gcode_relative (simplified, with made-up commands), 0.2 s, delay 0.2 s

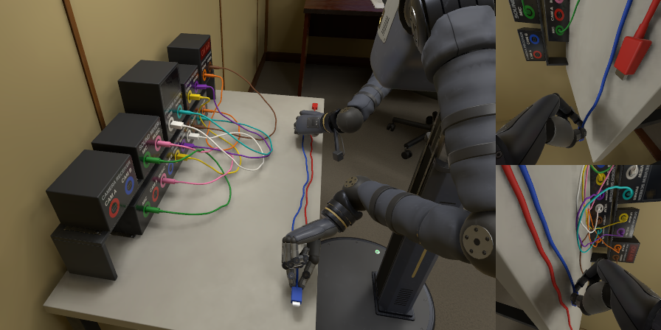R 271 -200 22, 10 -74 -66, 99 9 5, 0, tips 15 38 124, 16 56 125, 7 44 67, -10 41 60, -22 41 55. L 249 390 39, 1 76 -65, -100 -3 -5, 0, tips 14 -38 125, 16 -55 126, 6 -44 67, -10 -42 60, -21 -40 54. Base. Camera 266 829 673, 15 -78 -61, -98 -18 0

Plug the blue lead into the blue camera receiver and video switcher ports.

T1 G91 G1 X-0.4 Y0.1 Z-1.6 A0.0 B0.0 C0.0 S0.1
